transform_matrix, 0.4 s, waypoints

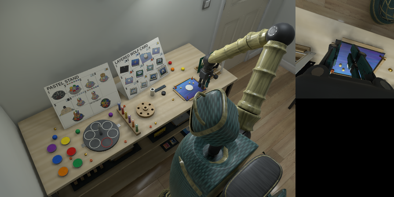R 525 -548 59, 0 0 -100, 5 100 0, 30. Base. Camera -134 490 1257, 51 -41 -76, -62 -79 0
matrix: -0.999 0.048 -0.001 0.525 0.048 0.999 -0.004 -0.548 0.001 -0.004 -1.000 0.059; gripper: 0.030
base: 0.000 0.000 0.000

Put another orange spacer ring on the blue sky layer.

matrix: -0.999 0.048 -0.007 0.520 0.048 0.999 -0.001 -0.408 0.006 -0.001 -1.000 0.069
